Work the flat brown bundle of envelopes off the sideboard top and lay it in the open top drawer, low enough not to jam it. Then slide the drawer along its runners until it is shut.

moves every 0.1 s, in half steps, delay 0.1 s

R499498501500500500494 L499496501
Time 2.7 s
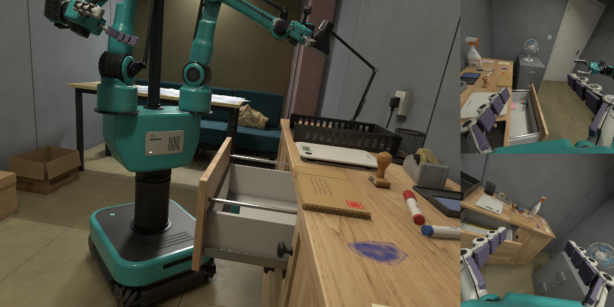C516 R429489452585516451459463417116e396429572 L546471527461515409415457529116e473428606

R515504495496498504500
R541512483492498512485
R574524471485494519500
R598532460482494525488
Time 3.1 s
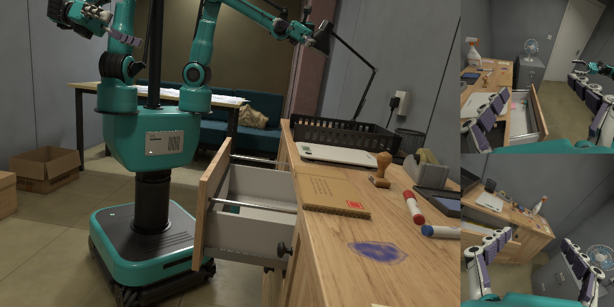C516 R435491450585519451462458418101e394429570 L546471527461515409415457529116e473428606

R613538456478492529500
R619538453477492530491
R622538453475492532500
R622538453475492532490
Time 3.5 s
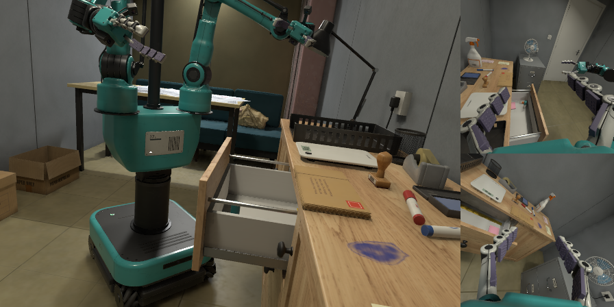C516 R455498442584527452475442423083e391427559 L546471527461515409415457529116e473428606

R622540453475492532500
R622540453475490532491
R623540451475490532500
R623540451475492532490
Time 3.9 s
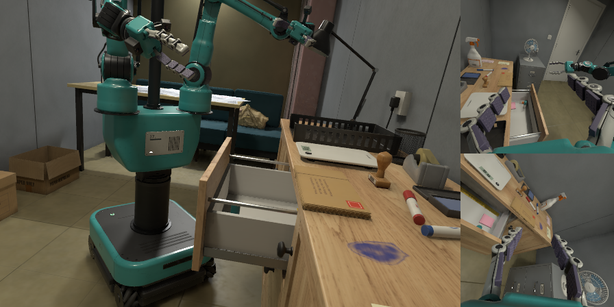C516 R477505433580536452491428431065e395428545 L546471527461515409415457529116e473428606

R623538451475492532500
R622538453475492532491
R622538453477492533500
R622540450477492533491
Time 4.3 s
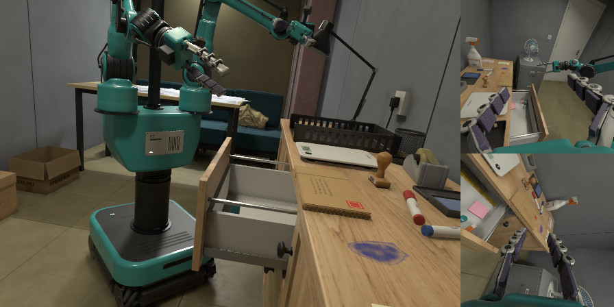C516 R498513425575543450509419443047e405431531 L546471527461515409415457529116e473428606

R623540451477492530500
R622538450477490530490
R623538451477490530500
R622538450475492532491
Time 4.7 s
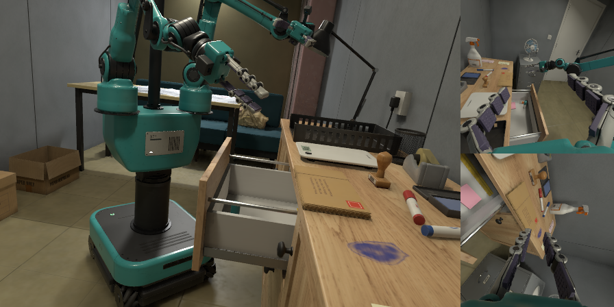C516 R519520416569550448527415455028e418438520 L546471527461515409415457529116e473428606

R622538450475492532500
R622538450475492532491
R622538450475492532500
R622540450474492530489
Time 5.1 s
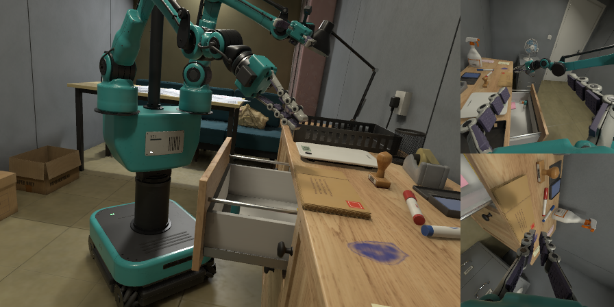C516 R540527407562555444545417469011e433450512 L546471527461515409415457529116e472428606

R620540451475492529500
R617544451475492529500
R608552456477492528500
R595562460480494525500
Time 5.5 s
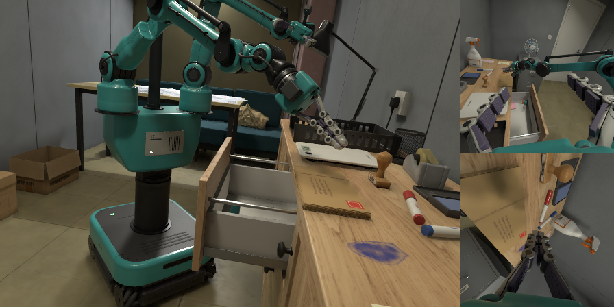C516 R561535399555557439561423483000e448469505 L546471527461515409415457529116e472428606

R577568468485494519500
R559566476488496513500
R538548483492498509500
R518526492
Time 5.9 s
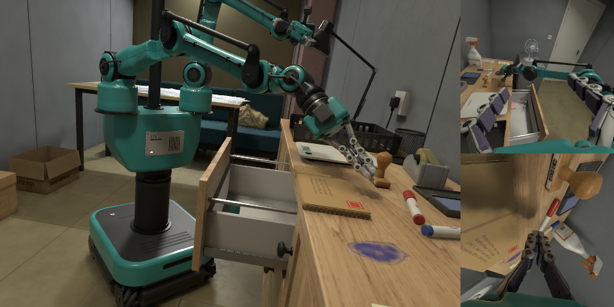C516 R573547394551558436569428490000e458491501 L546471527461515409415457529116e472428606

hold
hold
hold
L497498500
hold
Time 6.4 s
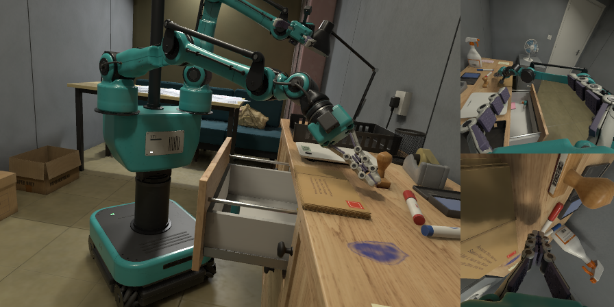C516 R574548394550557436569429491000e459494501 L546471527461515409415457529116e472428606

R497494500
R496492499
hold
hold
hold
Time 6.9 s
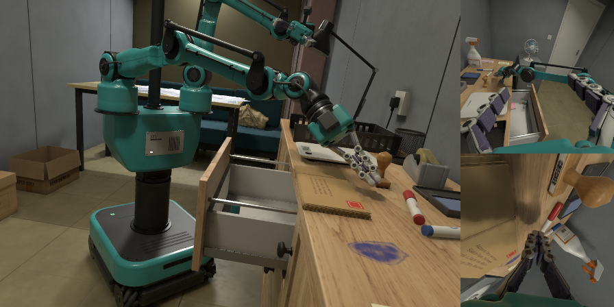C516 R574548394550557436569429491000e459494501 L546471527461515409415457529116e472428606

R494510500
R493522499499500501500
R484526499
R477518501
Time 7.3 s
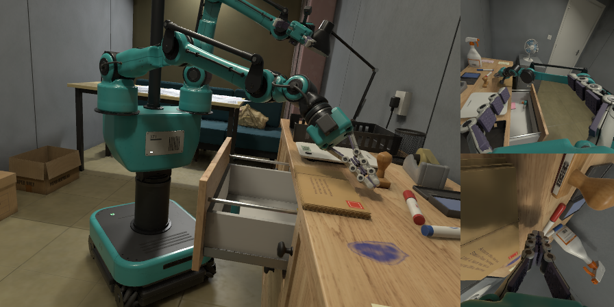C516 R573551393550557435570429491000e459494500 L546471527461515409415457529116e472428606

R468508502
R462500505
R455498507
R452498507
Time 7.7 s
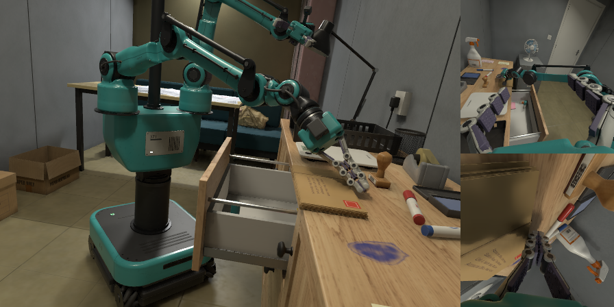C516 R567552394550557435570429491000e456487501 L546471527461515409415457529116e473428606

R453498506
R461498504500500500500
hold
R486498500
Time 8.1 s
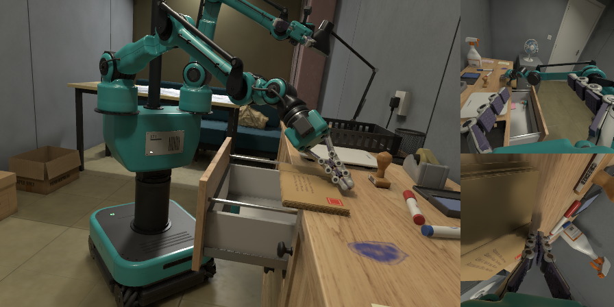C516 R561552395550557435570429492000e453480501 L546471527461515409415457529116e473428606

R494498500
hold
hold
R501472499503496497500
R500448500507490493515
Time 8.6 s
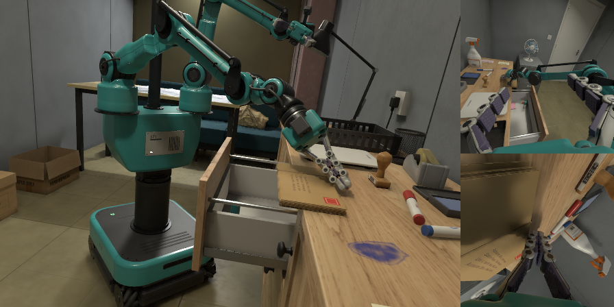C516 R560552395550557435570429491000e453480501 L546471527461515409415457529116e473428606

R473436502512482487500
R438444508516474483533
R404460511518470478500
R387472515519468477522
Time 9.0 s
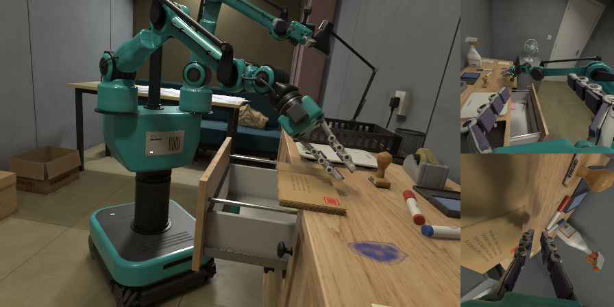C516 R555544396561558445565425493033e444469500 L546471527461515409415457529116e473428606

R380480516520468475500
R380484516520466475520
R387494515520466475500
R400510513519466477504
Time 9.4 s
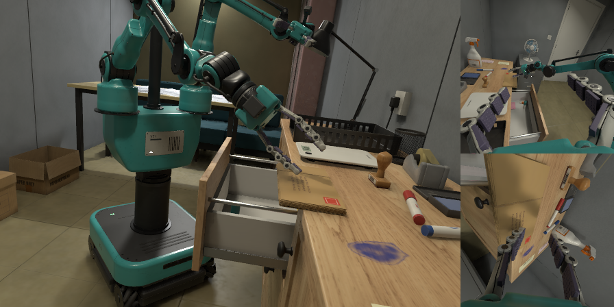C516 R538541398575554462557418495062e433462498 L546471527461515409415457529116e473428606

R431542506521468478500
R467570500518470481500
R510570495514478485500
R538550495
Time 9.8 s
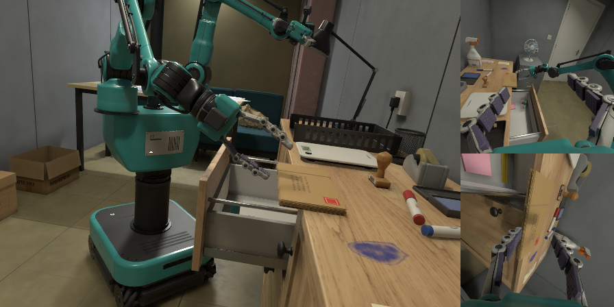C516 R525547399587547482546412495066e426466490 L546471527461515409415457529116e473428606

R551524496503494497500
R551510496
R535502498
R518500498
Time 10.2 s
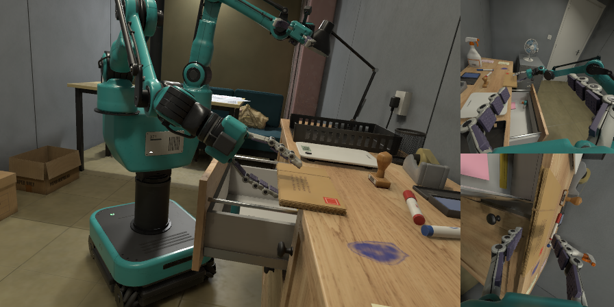C516 R533554398589544489544410495066e431478485 L546471527461515409415457529116e472428606

hold
R499496501
hold
hold
hold
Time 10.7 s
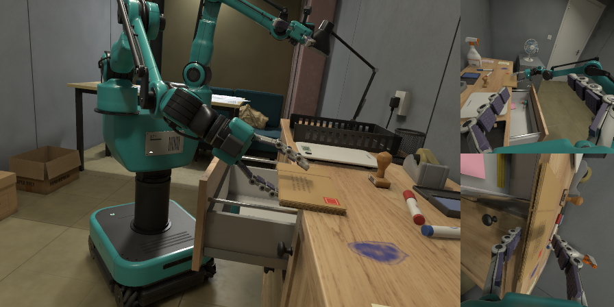C516 R534554398589544489544410495066e431478485 L546471527461515409415457529116e473428606

hold
R499496501
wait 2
R499480501
R497462503500500500479
R497448503
R497448503
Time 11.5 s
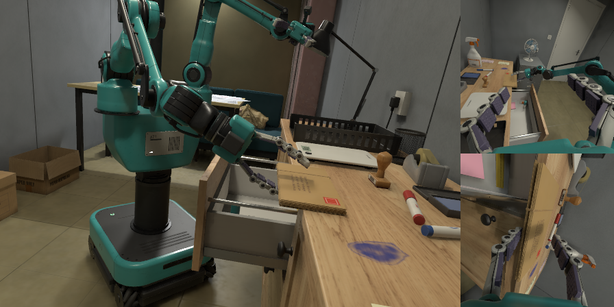C516 R534551398589544489544410495066e431475486 L546471527461515409415457529116e473428606

R496462502
R497478500
hold
R499496501501500499460
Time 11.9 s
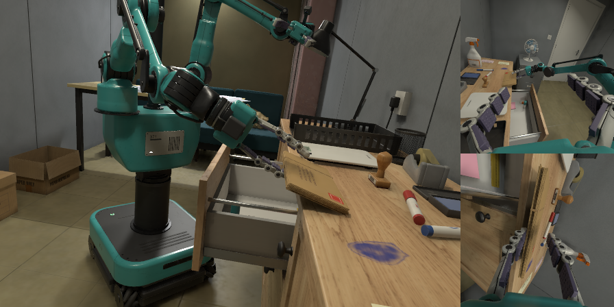C516 R534545398589544489544410495045e430472487 L546471527461515409415457529116e473428606

R499496501501500499460
R499496501500500500467
hold
R499492501
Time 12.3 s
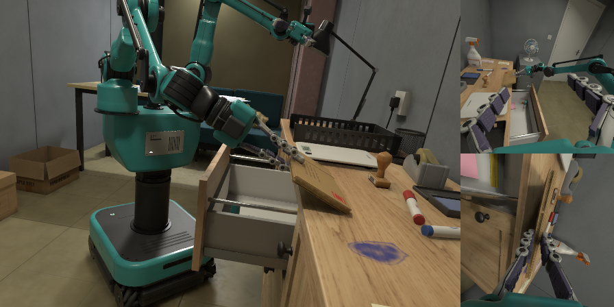C516 R534545398589544489544410494013e430472487 L546471527461515409415457529116e473428606

R496472502
R490448507500500506500
R478436535502500510500
R464438568500500514500
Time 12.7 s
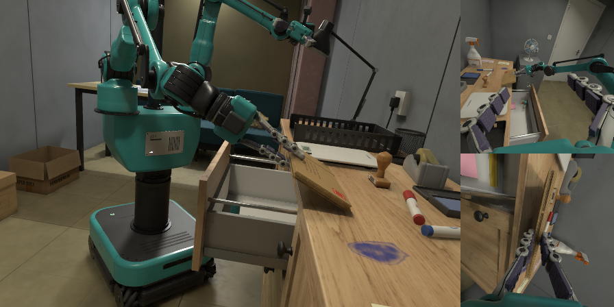C516 R534542398589545489545411494013e429470488 L546471527461515409415457529116e473428606

R456456596502500516500
R452470612502500518500
R454484619503500520500
R455488620503500520500
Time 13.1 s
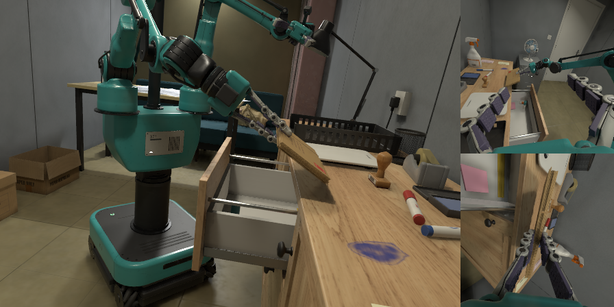C516 R526534414583554489554416493013e423451503 L546471527461515409415457529116e473428606

R461494623503498520500
R470498625505498521500
R480504627504498523500
R490508628504500523500
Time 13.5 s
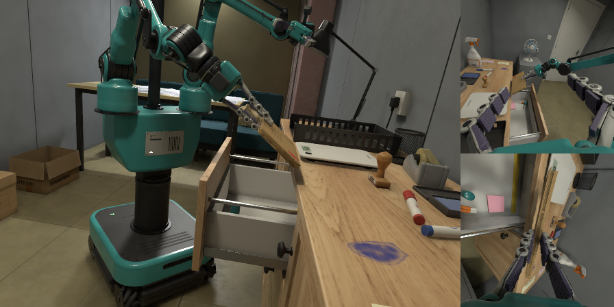C516 R520533435576564490564423492013e419440516 L546471527461515409415457529116e473428606

R497512629504500523500
R500514629504500523500
R502516626504498523500
R504516622504498523500
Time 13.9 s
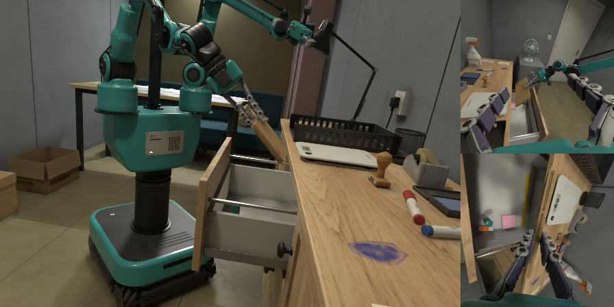C516 R519536457567574491573433490013e416435528 L546471527461515409415457529116e473428606

R503512605503500520500
R501508583503500514500
R500504552503500508500
hold
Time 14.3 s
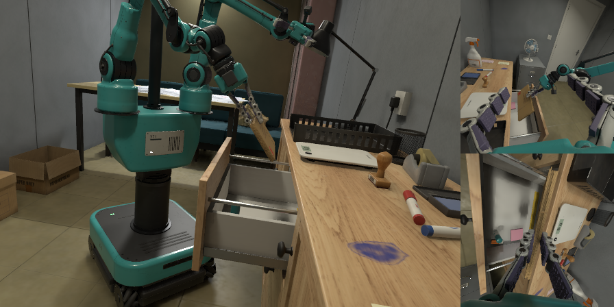C516 R520538474558581492580442489013e415433535 L546471527461515409415457529116e473428606

hold
R497496500
hold
R500500500
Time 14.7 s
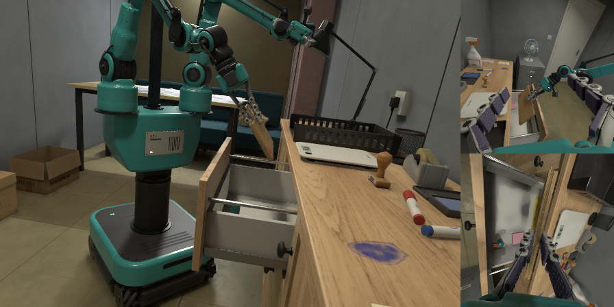C516 R520539476557582493581443489013e415433535 L546471527461515409415457529116e473428606

R508520500
R521544498
R535574495
R545592493
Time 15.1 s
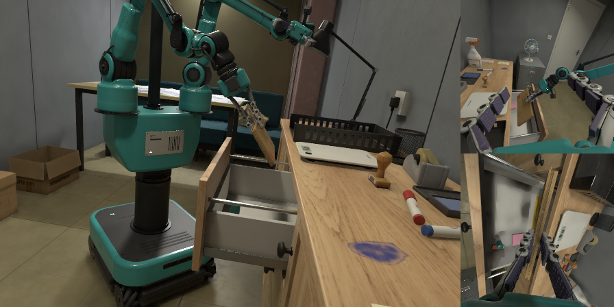C516 R523544476557582493581442489013e418434533 L546471527461515409415457529116e473428606

R551604493500498500500
R551608493
R549610494
R549610494
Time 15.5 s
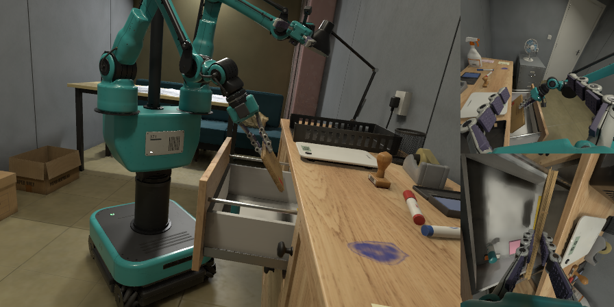C516 R533564474557582493581442490013e436446522 L546471527461515409415457529116e473428606

R549608494
R549604494
R541590495
R534570496
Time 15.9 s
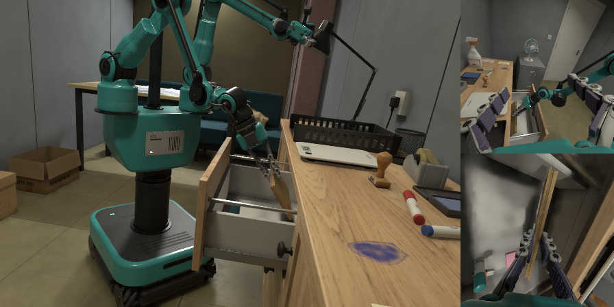C516 R542583473557582493581442490013e449461515 L546471527461515409415457529116e472428606

R518540498
hold
R500502500
hold
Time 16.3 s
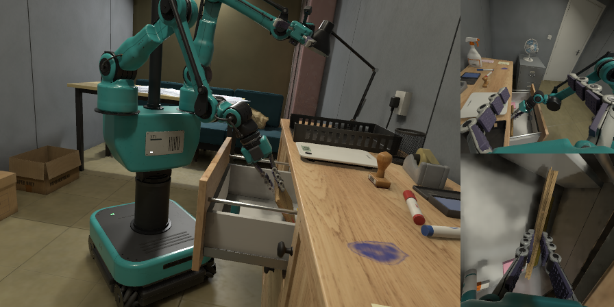C516 R544589473557582493581442490013e452465514 L546471527461515409415457529116e472428606

hold
R497496500
R497500500
R497504500
R497508500
R497510500
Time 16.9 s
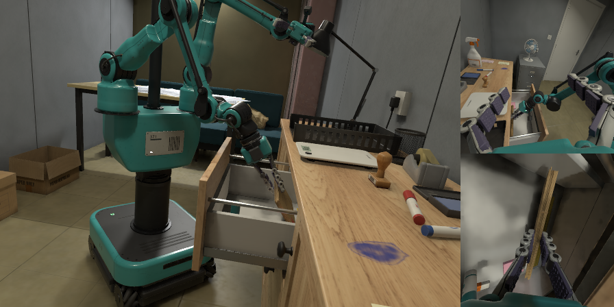C516 R544590473557582493581442490013e453466513 L546471527461515409415457529116e473428606

R497510500
R499510499
R497496500
hold
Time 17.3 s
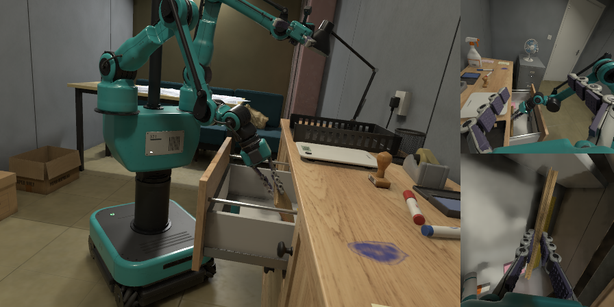C516 R544591473558581493581442490013e453467513 L546471527461515409415457529116e473428606

R500494500
hold
hold
hold
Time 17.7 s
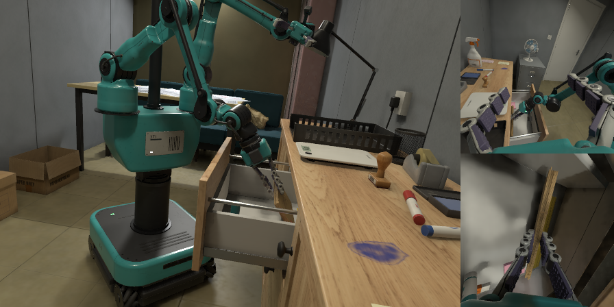C516 R544591473557582493581443490013e453467513 L546471527461515409415457529116e473428606

R500496500500500500540
R499496499500500500540
R499496499500500500540
R497498500499500499535
hold
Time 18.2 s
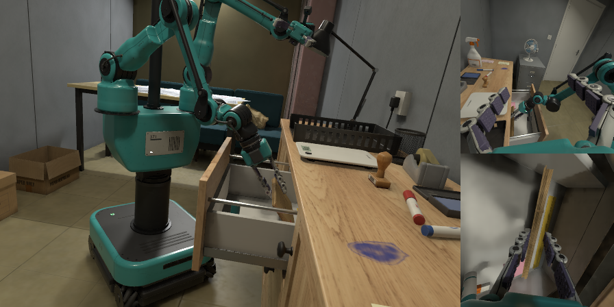C516 R544591472557582493581443490052e453467513 L546471527461515409415457529116e473428606

hold
R497496500500500500500
R490506502502500504500
R477520504500500508500
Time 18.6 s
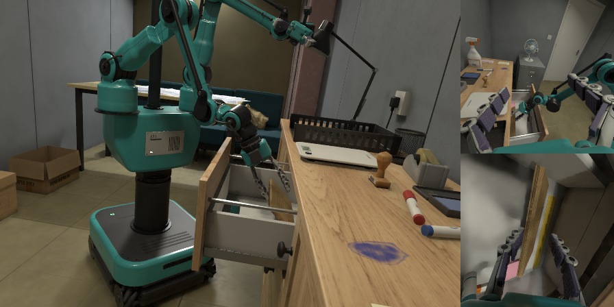C516 R544591473557582493581442490054e453467513 L546471527461515409415457529116e473428606

R469534504502500516500
R466542504502500518500
R472544504504500523500
R476542502502500524500
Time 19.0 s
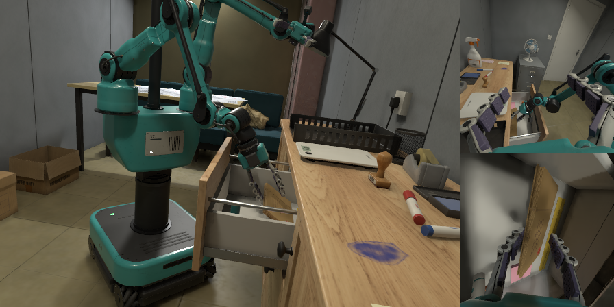C516 R539598473550586494586450489054e455470512 L546471527461515409415457529116e473428606

R480534503504500525500
R479526502504500525500
R479516502502500524500
R479508502502500521500
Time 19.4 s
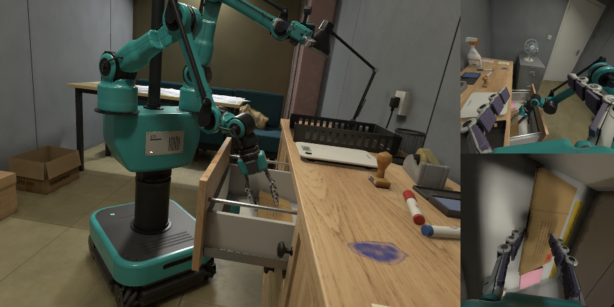C516 R536604473537593496592463489054e457474512 L546471527461515409415457529116e473428606

R484502502
R490498502502500507500
hold
hold
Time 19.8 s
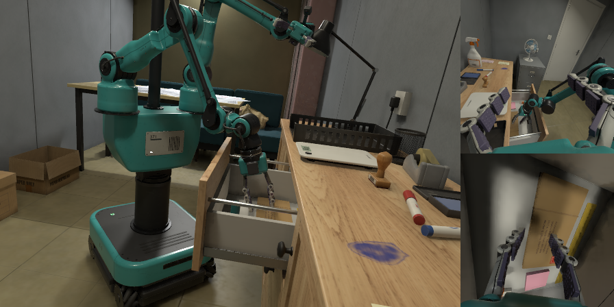C516 R534605474529596496595470488054e457474512 L546471527461515409415457529116e473428606

hold
R499468501
R497436500500500500489
R492400500500500497500
